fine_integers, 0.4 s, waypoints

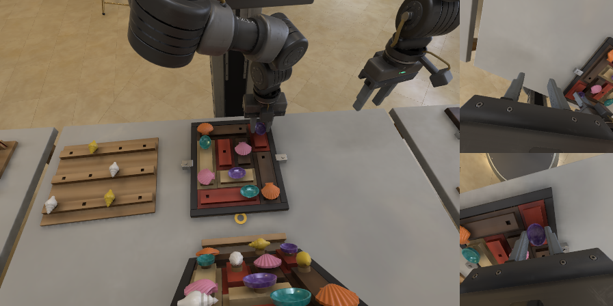R 359 -1 840, 0 0 -100, 7 100 0, 33. L 430 240 981, 0 0 -100, 17 -99 0, 47. Camera 790 -165 1393, -54 9 -84, 15 99 1
35921,-55,83968,-1027,-31385,-5,3343,42970,24008,98056,31282,2713,5,4742

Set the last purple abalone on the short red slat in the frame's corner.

35932,-35,83192,-955,-31388,-3,2957,42967,24021,98050,31285,2713,5,4742
